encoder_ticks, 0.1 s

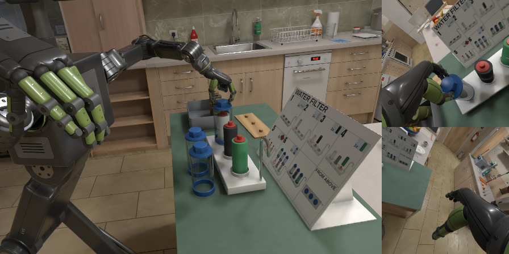R joints 37 111 8 116 112 -88 27, 309 -381 462, 0 0 -100, 100 0 0, 96, tips 15 -12 123, 21 106 124, 4 106 125, -13 107 122, -28 104 102. L joints 123 85 -121 122 64 -66 54, 437 381 217, 0 -1 -100, -98 -20 0, 39, tips 17 -19 124, 24 -74 125, 7 -73 126, -10 -43 56, -22 -42 51. Torso joints 438. Base. Camera 543 -652 595, -21 88 -42, 98 19 -9
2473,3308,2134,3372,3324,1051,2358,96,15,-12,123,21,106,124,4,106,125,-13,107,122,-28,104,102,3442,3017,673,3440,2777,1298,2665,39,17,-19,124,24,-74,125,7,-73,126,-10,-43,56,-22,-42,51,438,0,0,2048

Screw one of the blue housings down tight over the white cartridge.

2475,3308,2133,3373,3323,1050,2358,96,15,-12,123,21,106,124,4,106,125,-13,107,122,-28,104,102,3430,3058,697,3379,2952,1404,2294,24,16,-41,119,23,-62,123,6,-61,122,-10,-42,56,-22,-42,50,438,0,0,2048
